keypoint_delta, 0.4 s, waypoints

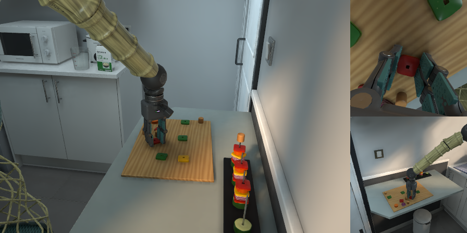R -68 497 864, 0 100 0, -89 0 -46, 34. Camera 525, 0 43 90, 100 -1 0

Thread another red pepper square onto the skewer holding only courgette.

R504462493496499499505499502
